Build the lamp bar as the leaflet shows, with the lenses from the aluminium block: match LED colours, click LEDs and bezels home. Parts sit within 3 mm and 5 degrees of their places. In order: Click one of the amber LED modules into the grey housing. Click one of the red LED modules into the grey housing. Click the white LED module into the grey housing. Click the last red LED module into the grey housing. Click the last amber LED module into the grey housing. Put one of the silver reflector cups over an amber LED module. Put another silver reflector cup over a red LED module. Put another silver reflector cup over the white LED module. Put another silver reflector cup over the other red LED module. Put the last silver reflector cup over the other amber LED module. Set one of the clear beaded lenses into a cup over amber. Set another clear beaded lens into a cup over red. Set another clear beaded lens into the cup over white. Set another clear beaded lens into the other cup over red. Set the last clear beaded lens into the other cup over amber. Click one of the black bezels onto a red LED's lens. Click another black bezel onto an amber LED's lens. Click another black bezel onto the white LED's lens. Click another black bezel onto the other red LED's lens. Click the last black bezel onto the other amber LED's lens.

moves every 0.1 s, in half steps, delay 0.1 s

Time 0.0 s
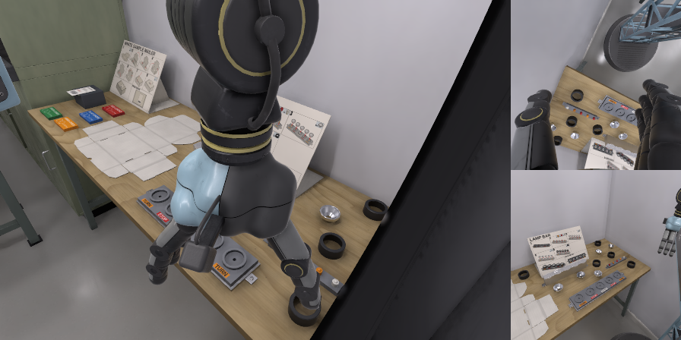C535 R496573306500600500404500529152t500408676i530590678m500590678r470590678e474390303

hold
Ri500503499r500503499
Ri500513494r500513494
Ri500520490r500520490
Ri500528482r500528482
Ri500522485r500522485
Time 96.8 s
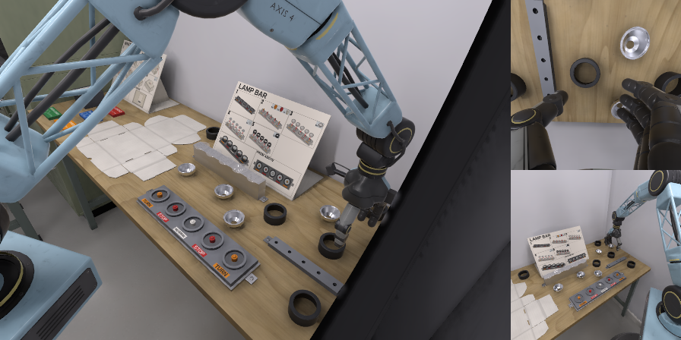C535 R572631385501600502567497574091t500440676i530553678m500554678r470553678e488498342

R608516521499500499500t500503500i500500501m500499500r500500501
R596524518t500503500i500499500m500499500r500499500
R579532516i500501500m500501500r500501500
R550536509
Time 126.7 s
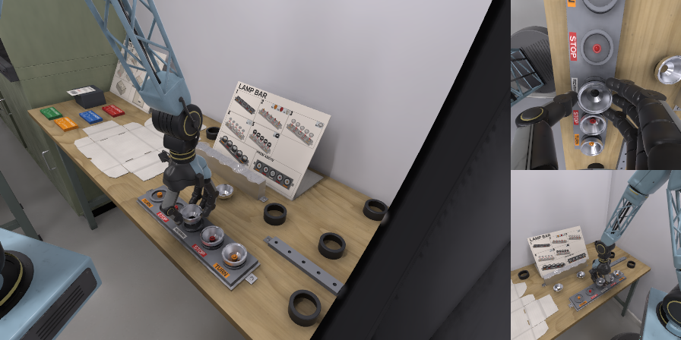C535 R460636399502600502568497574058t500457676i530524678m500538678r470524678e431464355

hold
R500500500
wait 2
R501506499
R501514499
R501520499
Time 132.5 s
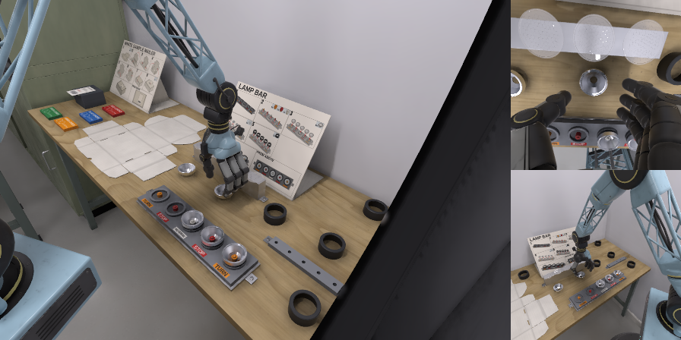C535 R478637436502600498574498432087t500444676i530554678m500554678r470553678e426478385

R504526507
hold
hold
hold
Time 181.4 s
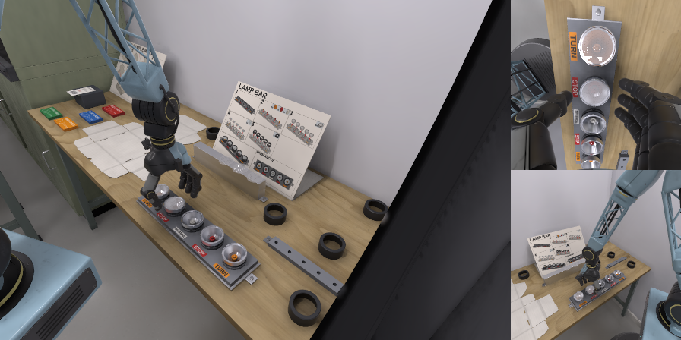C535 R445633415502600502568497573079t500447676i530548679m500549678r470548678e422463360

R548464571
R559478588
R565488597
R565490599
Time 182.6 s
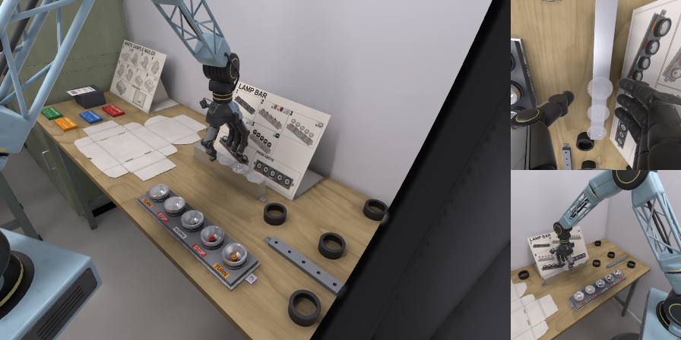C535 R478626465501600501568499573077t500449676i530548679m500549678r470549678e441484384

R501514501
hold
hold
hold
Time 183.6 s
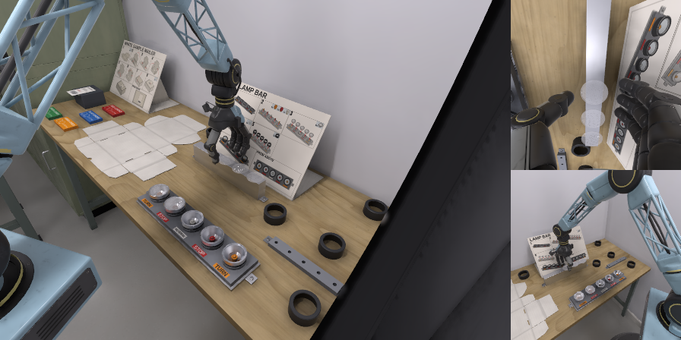C535 R478630465502600502568498573075t500450676i530547679m500548678r470548678e442485385

R500522500t500505500i500495500m500495500r500495500
R500514500t500505500i500494500m500495500r500495500
Rt500505500m500495500r500495500
Rt500505500i500494500m500495500r500495500
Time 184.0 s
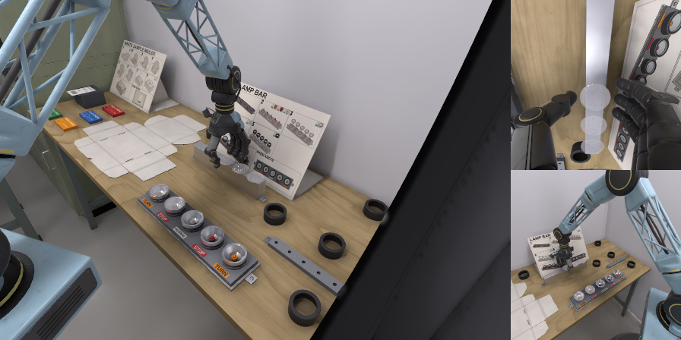C535 R478634465502600502568498573063t500455676i530541679m500542678r470542678e443487387

Rt500505500i500494500m500495500r500495500
Rt500505500i500494500m500495500r500495500
Rt500505500i500494500m500495500r500495500
Rt500500499i500494500m500499500r500495500
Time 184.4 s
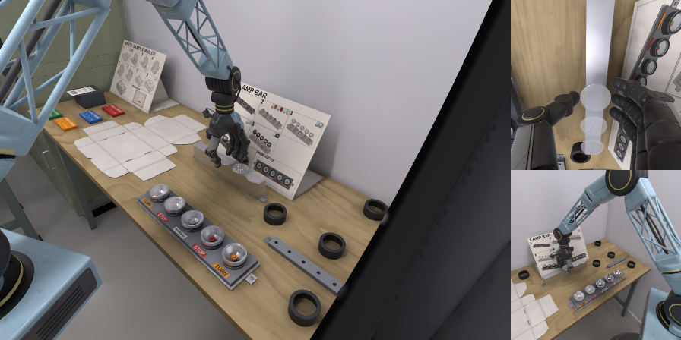C535 R478634465502600502568498573054t500460676i530534679m500537678r470536678e442487387

Rt500499500i500494500r500495500
Ri500494500r500495500
Ri500494499r500495500
Ri500494500r500495500
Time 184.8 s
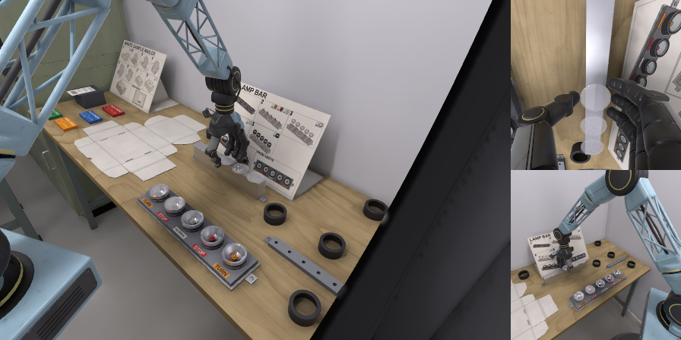C535 R478634465502600502568498573055t500459676i530527679m500537679r470531678e442487387

Ri500494500r500495500
Ri500499500r500495500
Rr500495500
Rr500495500
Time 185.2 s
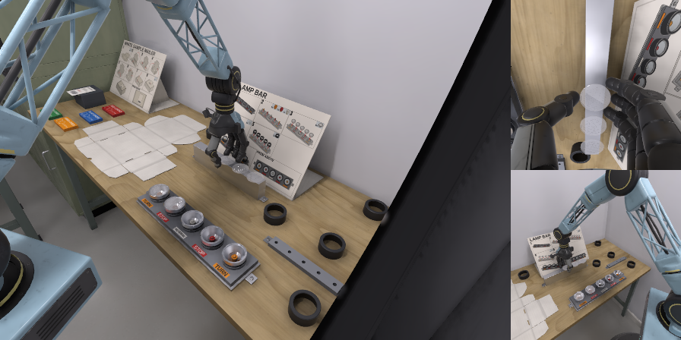C535 R478634465502600502568497573055t500459676i530525679m500537679r470525678e443487387

Rt500502500i500496499m500498500r500499500
Rt500506499i500494499m500496499r500498499
Rt500508498i500493498m500495499r500497498
Rt500508498m500495499r500496498
Rm500494499
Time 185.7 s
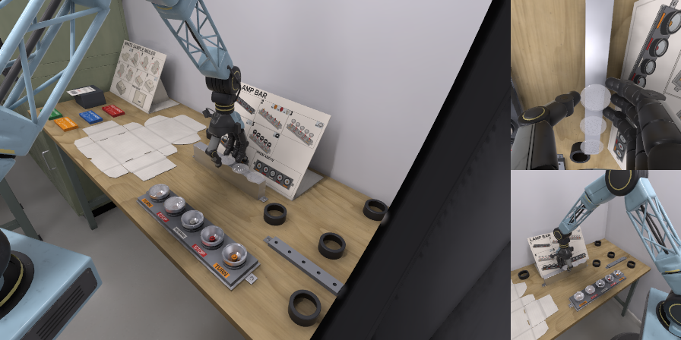C535 R479634465502600502568497573053t500462675i530524678m500537678r470524678e442487387

Rr500496499
Rt500505499
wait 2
R497484497
R497468492
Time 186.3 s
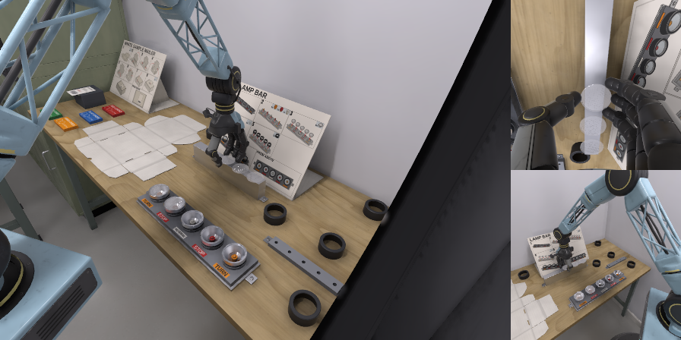C535 R479634465502600502568497573052t500462675i530523678m500537678r470524678e442486387

R493454473
R488456449t500506499m500492498
R479470424
R473488407
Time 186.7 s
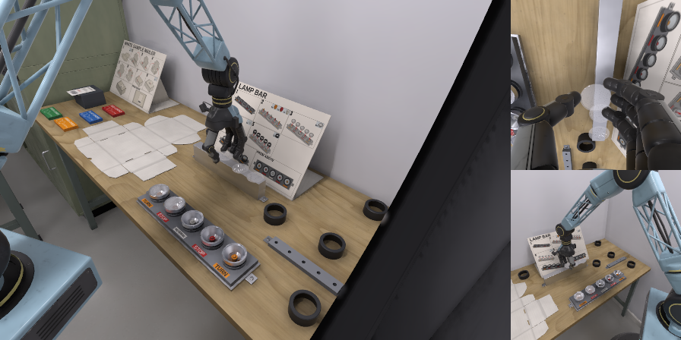C535 R476625456502600502568497573052t500461675i530521677m500536678r470523678e438478378

R472500397
R472504394
R470506393t500507499i500499500m500494499
R470506393
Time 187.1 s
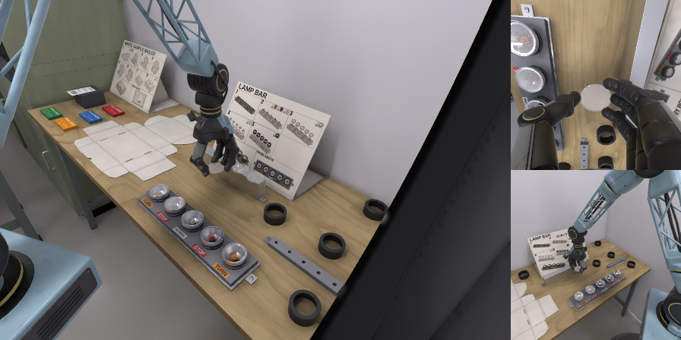C535 R470626435502600503568497573052t500461675i530521677m500536678r470523678e434470366

R470506393
R470506393
R470510396
R473514401
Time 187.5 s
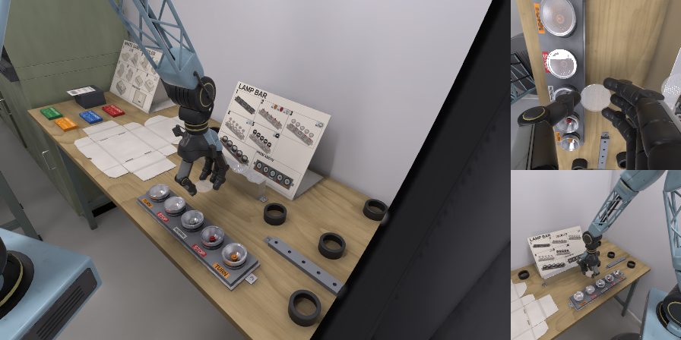C535 R464628413502600502568497573052t500461675i530521678m500536678r470523678e429464356

R478524417
R481532434
R488536461
R497530483
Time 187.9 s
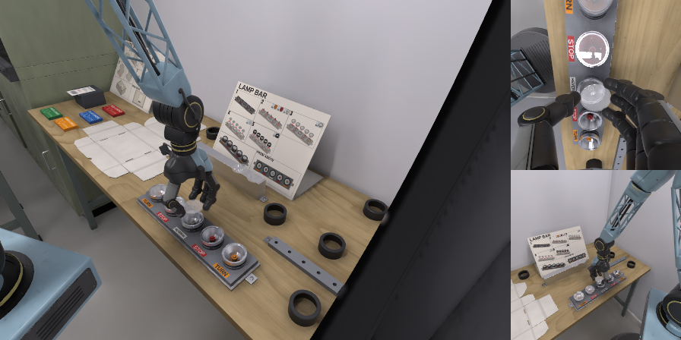C535 R459635399502600502568497573052t500461675i530521678m500536678r470523678e429463353

R500518497
hold
hold
hold
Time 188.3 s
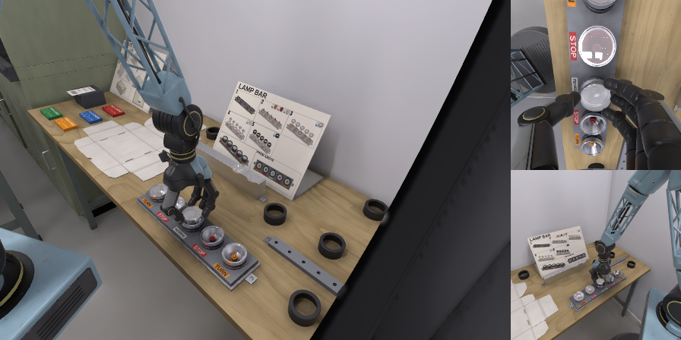C535 R459636399502600502568497573052t500461675i530521678m500536678r470523678e430464355

R501500501
hold
R500500500
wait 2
R500506500
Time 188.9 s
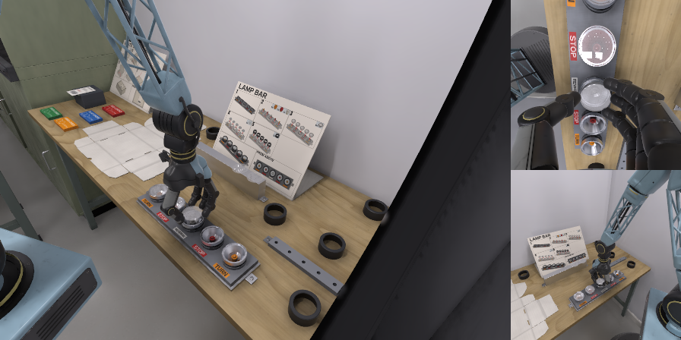C535 R460636399502600502568498573052t500461675i530521678m500536678r470523678e430464355

R499512499
R499514499
R500512500
hold
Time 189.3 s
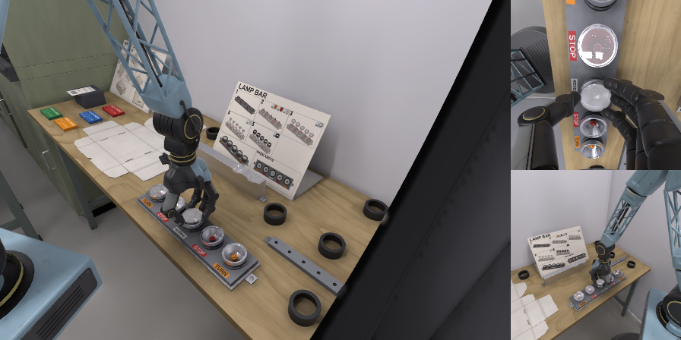C535 R460639399502600502568498573052t500461675i530521678m500536678r470523678e432465357

hold
hold
hold
hold
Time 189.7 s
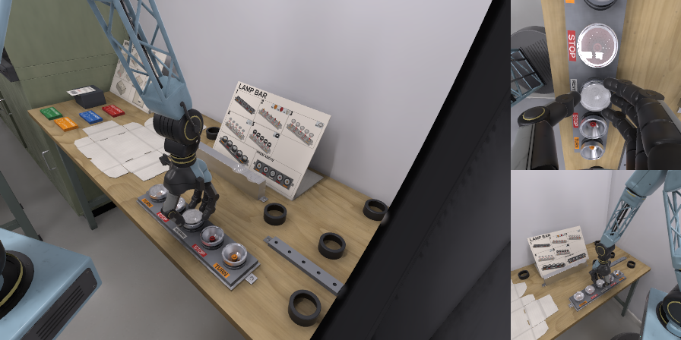C535 R460639399502600502568498573052t500461675i530521678m500536678r470523678e432465357

R500502500t500504499i500499500m500497499r500499499
Rt500501500i500499500m500499500r500499500
R500502500t500499500i500501500m500501500r500501500
Rt500499500r500501500
Rt500499500i500502500m500501500r500502500
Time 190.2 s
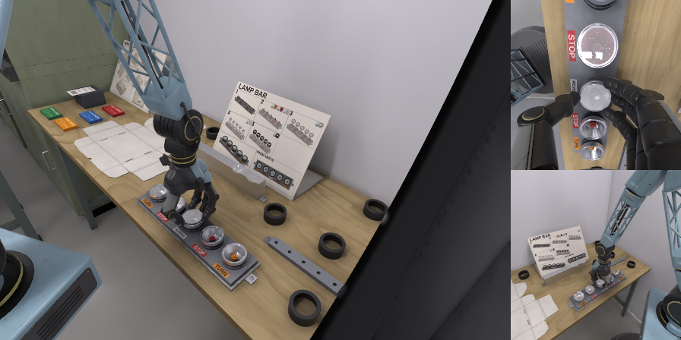C535 R460639399502600502568498573056t500459676i530522678m500538678r470524678e432465357

Rt500499500i500502500m500501500
Rt500495500i500507500m500505500r500506500
Rt500490500i500513500m500508500r500512500
Rt500486500i500518500m500511500r500519500
Rt500488500i500521500m500511500r500519500
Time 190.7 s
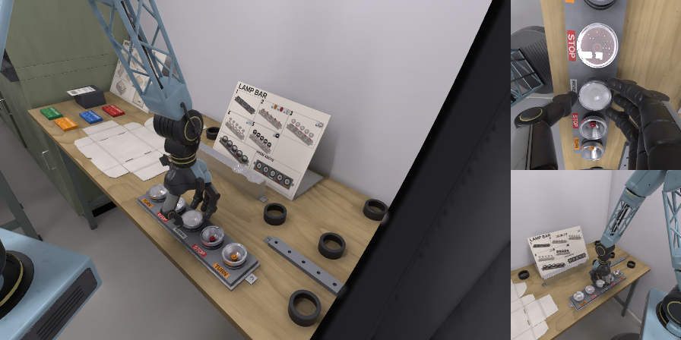C535 R460639399502600502568498573070t500452676i530533678m500545678r470535678e432465357

Rt500493500m500507500
Rt500498500m500502500
Rt500501500m500499500
R500492500t500502500m500498500
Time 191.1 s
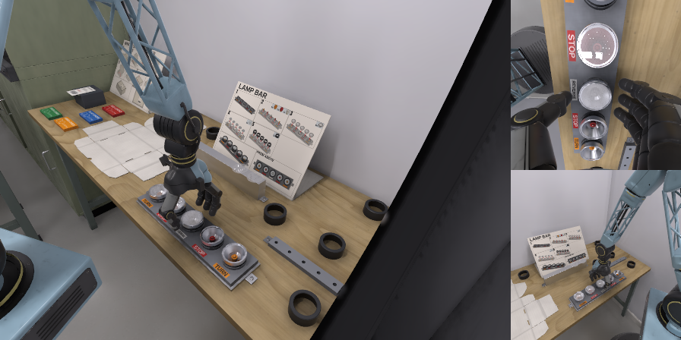C535 R460639399502600502568498573081t500446676i530548678m500551678r470548678e432465357

R500478500t500503500m500498500
R503460506t500503500
R509446517
R522448538e490488473
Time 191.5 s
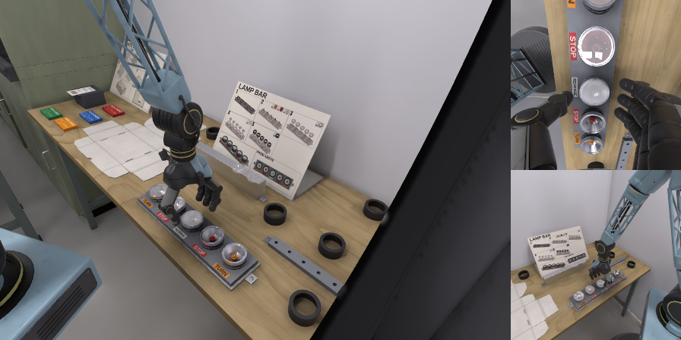C535 R460632401502600502568497573078t500448676i530548678m500549678r470548678e428462352

R536460560
R546476579
R551486588
R552490593
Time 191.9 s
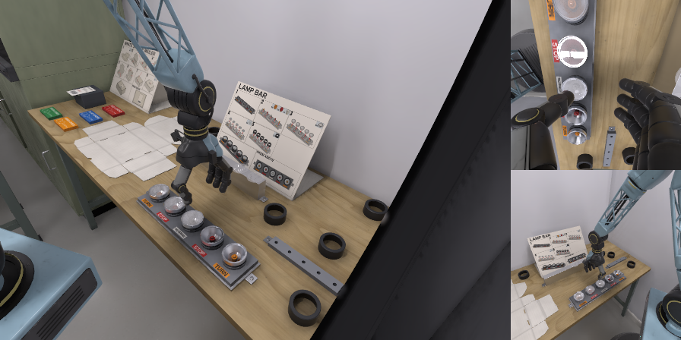C535 R470626417502600501568498573077t500449676i530548678m500549678r470548678e431464355

R555492593
R555492593
R552490593
R551492591
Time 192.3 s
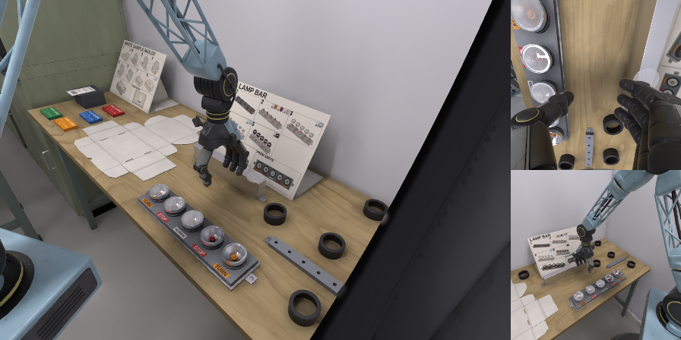C535 R481624436501600501568498573077t500449676i530548678m500549678r470548678e438471365

R551496588
R546504581
R541516570
R528524549
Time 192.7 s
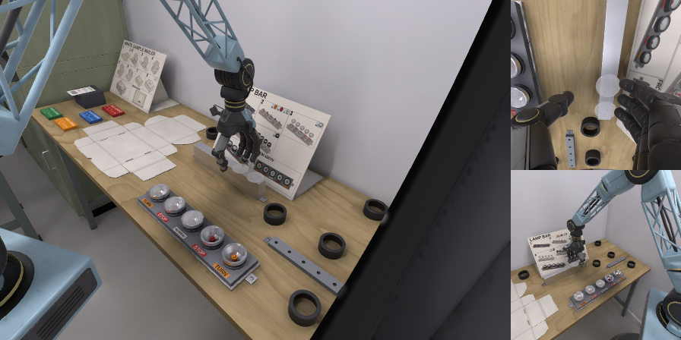C535 R489624450501600501568498573077t500449676i530548678m500549678r470548678e444479375

R515528525
R504522507
hold
hold
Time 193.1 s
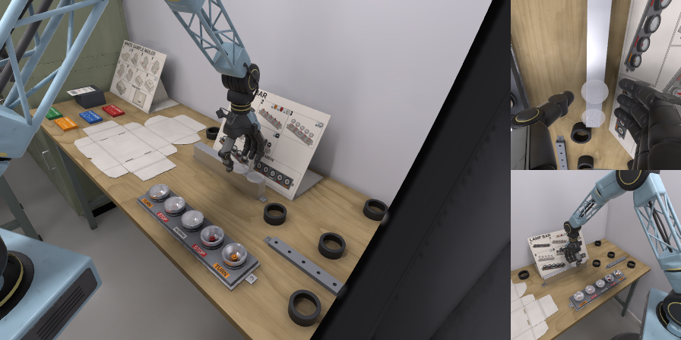C535 R491629453502600502568498573077t500449676i530548678m500549678r470548678e447483379

hold
hold
hold
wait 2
R497512500t500504500i500497500m500497500r500497500
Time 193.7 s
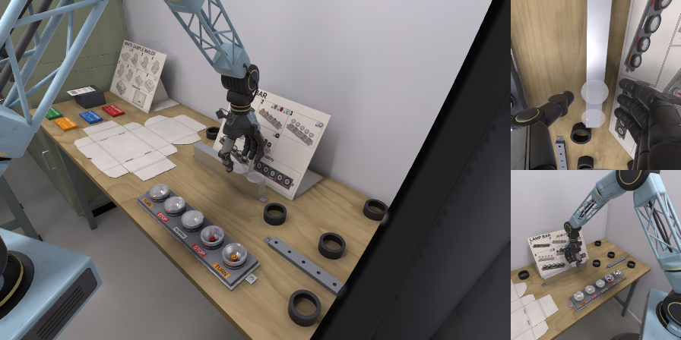C535 R491629453502600502568498573077t500449676i530548678m500549678r470548678e446483378

R497522500t500505500i500495500m500495500r500495500
R497528500t500505500m500495500
R500522500t500505500i500495500m500495500r500495500
R501512499t500505500i500495500m500495500r500495500
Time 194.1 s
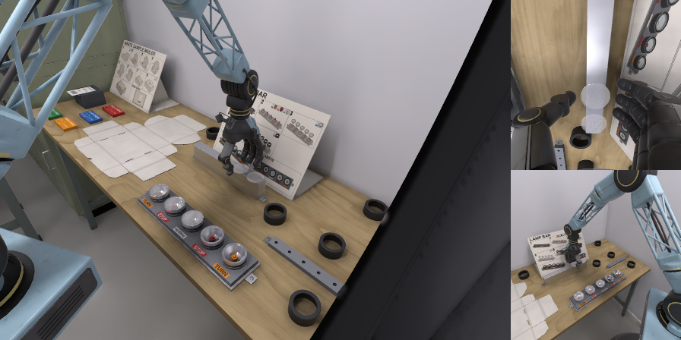C535 R491634453502600502568498573068t500453676i530544678m500544678r470543678e447485380

Rt500505500i500495500m500495500r500495500
Rt500505500i500495500m500495500r500495500
R500500500t500505500i500495500m500495500r500495500
Rt500505500i500495500m500495500r500496500
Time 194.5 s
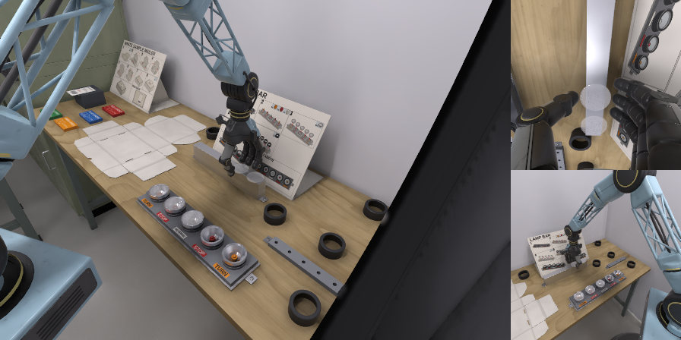C535 R491634453502600502568498573057t500459676i530538678m500539678r470538678e448485381

Rt500505500i500495500m500494500r500496500
Rt500499500i500495500m500499500r500496500
Rt500499500i500495500r500496500
Ri500495500r500496500
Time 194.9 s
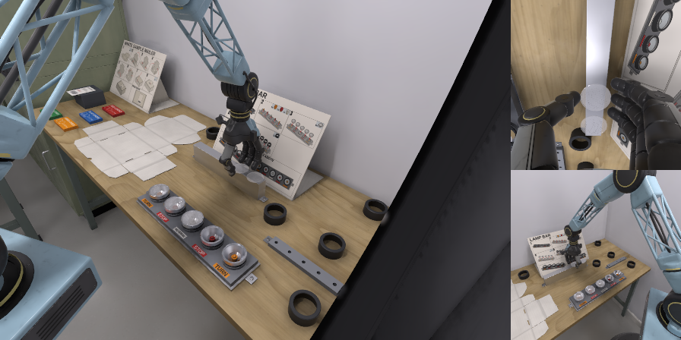C535 R491634453502600502568498573055t500459676i530532678m500538679r470533678e448485381

Ri500495500r500496500
Ri500495500r500496500
Ri500495500r500496500
Ri500495500r500496500
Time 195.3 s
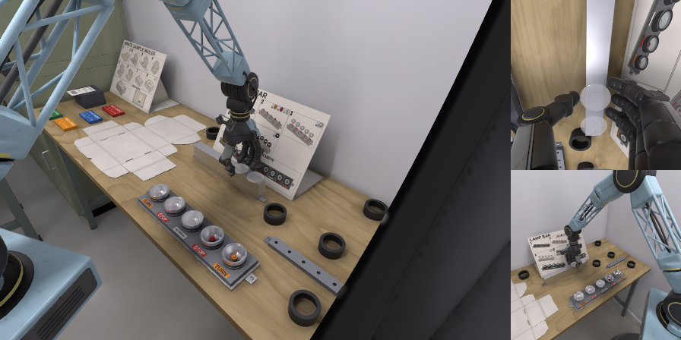C535 R491634453502600502568498573055t500459676i530527678m500538679r470529678e448485381

Ri500495500r500496500
Ri500501500r500496500
Ri500501500r500496501
Rt500501500i500499500r500501501
Rt500504499i500496499m500497499r500500499
Rt500507499i500495499m500496499r500498499
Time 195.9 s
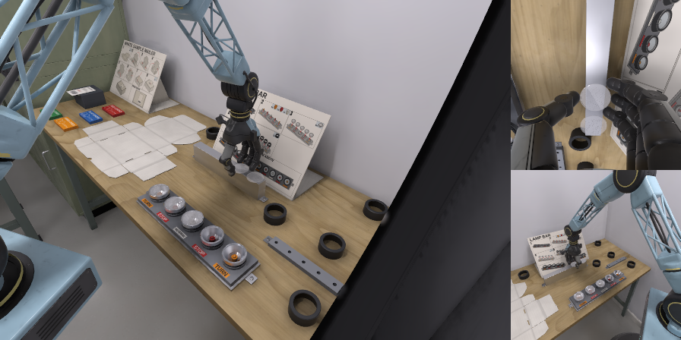C535 R491634453502600502568497573055t500459676i530526678m500537678r470526679e448485381

Rt500508499i500495499m500495499r500496499
Rt500507499r500496499
Rt500507499i500495499m500493499r500496499
Rt500506499r500496499
hold
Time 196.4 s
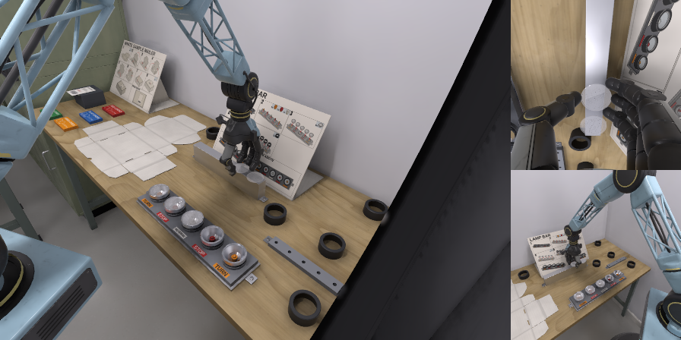C535 R491634454502600502568497573052t500462676i530524678m500538678r470525678e448485381

hold
R499484499
R497466494
R493454473e490468462
R488456446t500507499m500492499r500496499
R485472418
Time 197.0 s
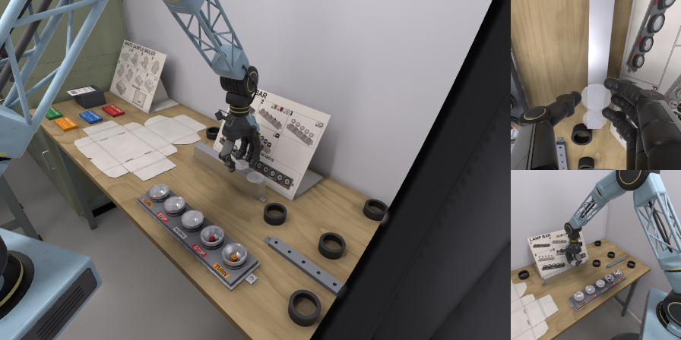C535 R490628450502600502568497573052t500462676i530522678m500537678r470524678e445479374

R479488401
R476502393
R476506390
R477506389
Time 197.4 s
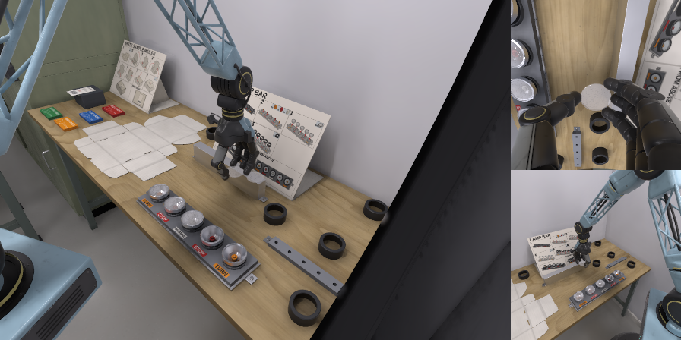C535 R486626430502600502568497573052t500462676i530522678m500537678r470523678e441471362

R476506387
R476506390
R476508390
R476508393
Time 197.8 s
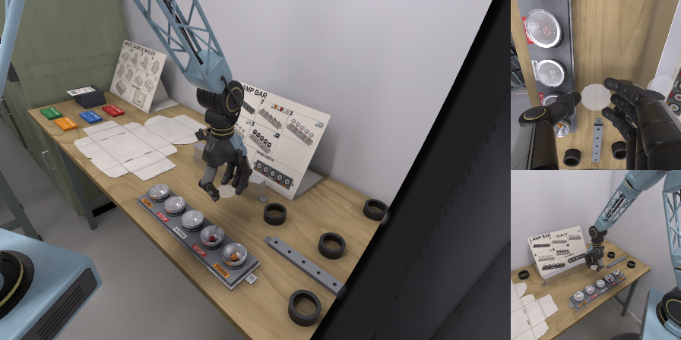C535 R481627408502600502568497573052t500462676i530522678m500537678r470523678e436464351

R477512397
R480522411
R485532430
R491536458
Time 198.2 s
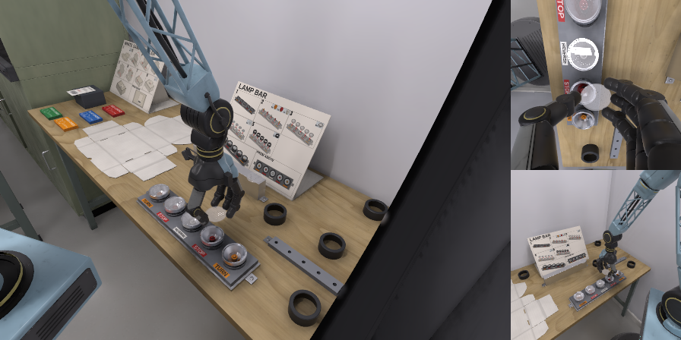C535 R476632387502600502568497573052t500462676i530522678m500537678r470523678e435462344

R496532485
R500520497
hold
hold
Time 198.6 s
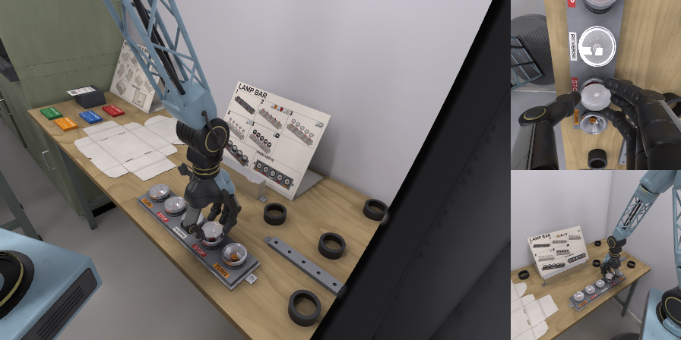C535 R476636385502600502568497573052t500462676i530522678m500537678r470523678e438464346

hold
hold
hold
hold
R499506499
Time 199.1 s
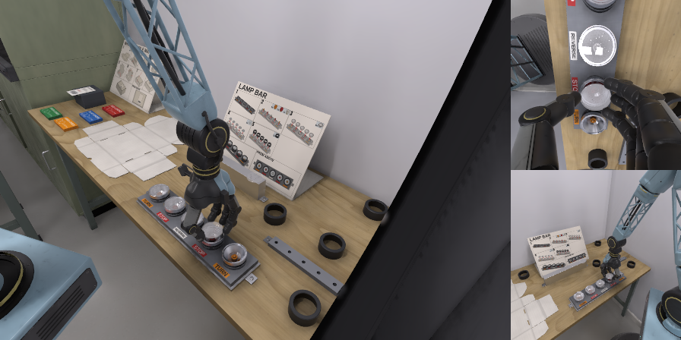C535 R475636384502600502568498573052t500462676i530522678m500537678r470523678e438464346

R499512499
R499514499
R500512500
hold
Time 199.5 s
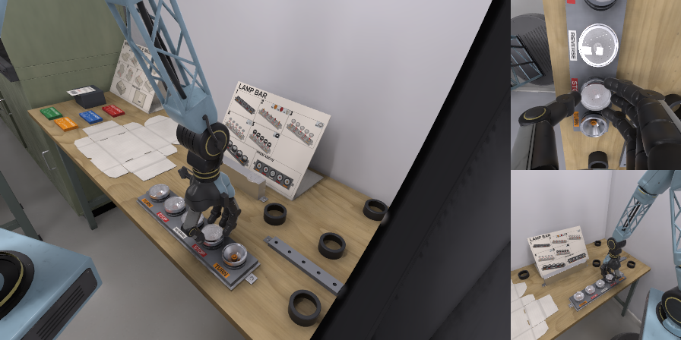C535 R475639384502600502568498573052t500462676i530522678m500537678r470523678e440465348

hold
hold
R500502500t500506499i500499500m500494499r500498499
R499504501t500502500m500498500r500499500
Rt500499500i500501500m500501500r500501500
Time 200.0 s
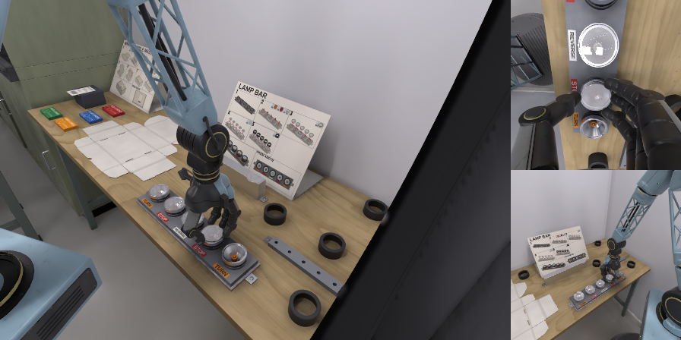C535 R475639384502600502568498573052t500461676i530522678m500537678r470523678e440465348

hold
Rt500499500i500502500m500501500r500501500
Rt500499500m500501500r500501500
Rt500497500i500504500m500503500r500504500
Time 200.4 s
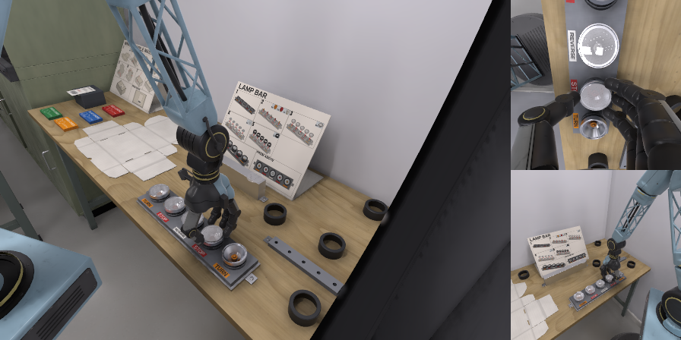C535 R475639384502600502568498573056t500460676i530523678m500539679r470524678e440465349

Rt500493500i500509500m500507500r500511500
Rt500488499i500515500m500509499r500516500
Rt500488499i500520500m500511499r500519500
Rt500490500i500518500m500509500r500516500
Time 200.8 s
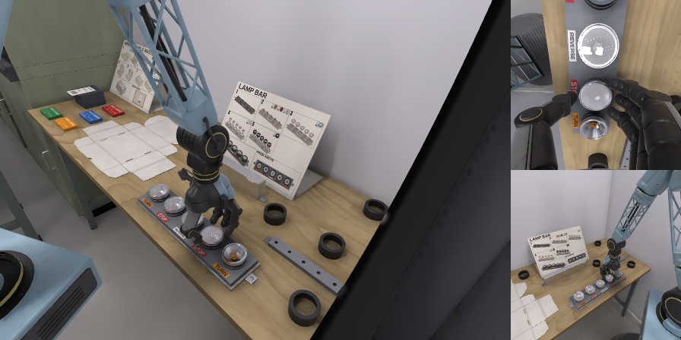C535 R475639384502600502568498573073t500451676i530537678m500547678r470539678e440465349

Rt500496500m500505500r500510500
Rm500501500
R500492500t500502500m500498500
R501476499m500497500
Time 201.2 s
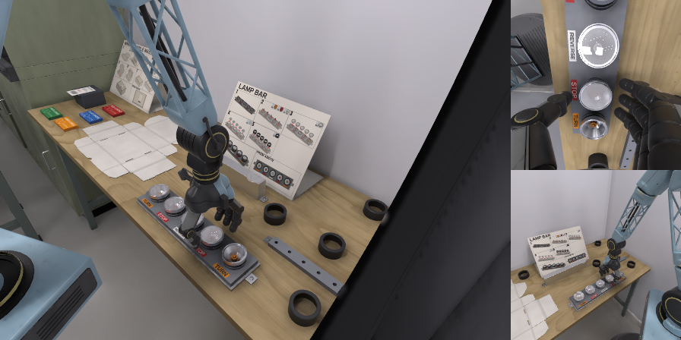C535 R475639384502600502568498573081t500447676i530548678m500551678r470548678e440465348

R503458506t500503500
R510444518t500502500
R519448541
R532462565
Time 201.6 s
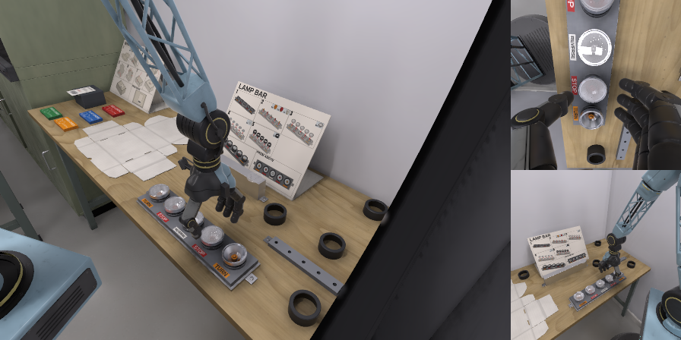C535 R477629388502600502568497573077t500449676i530548678m500549678r470548678e434461344

R541478584e523514525
R547486595
R548490597
R548492597
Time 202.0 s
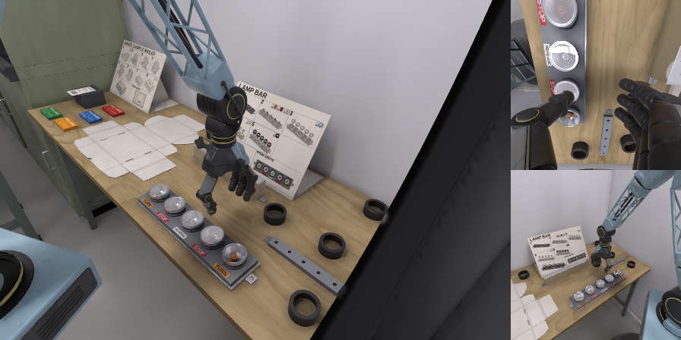C535 R487625408501600501568498573077t500449676i530548678m500549678r470548678e439465351

R547492598
R548490597
R547492596
R545494591
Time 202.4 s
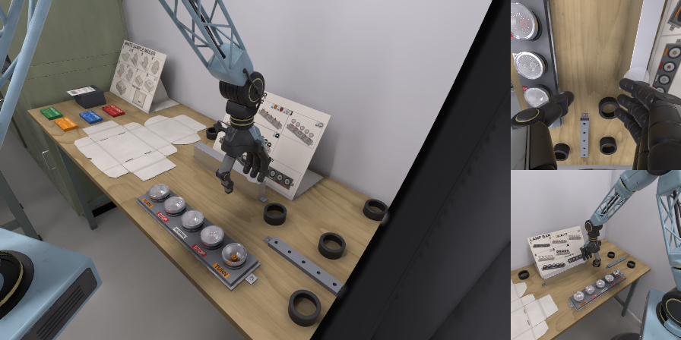C535 R496623426501600501568498573077t500449676i530548678m500549678r470548678e445472361

R541504584
R536516574
R525526555
R513528527
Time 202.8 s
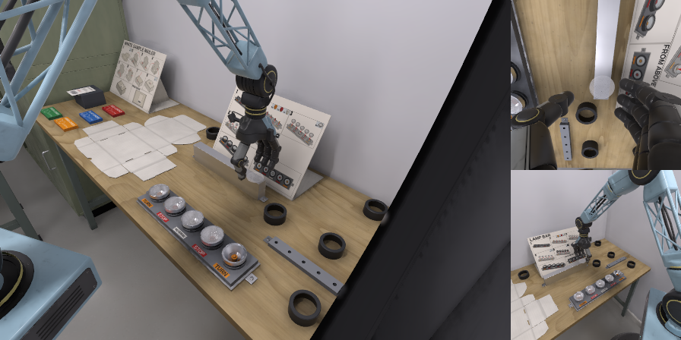C535 R503626441501600501568499573077t500449676i530548678m500549678r470548678e451480370

R504522507
hold
hold
hold
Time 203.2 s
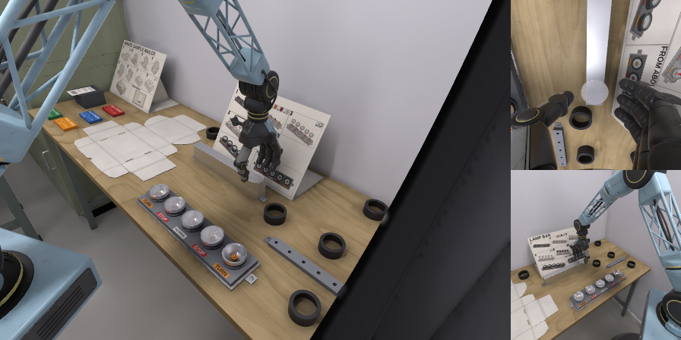C535 R504629442502600502568498573077t500449676i530548678m500549678r470548678e452482372

hold
hold
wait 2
R499512499t500504500i500497500m500497500r500497500
R499522499t500505500i500495500m500495500r500495500
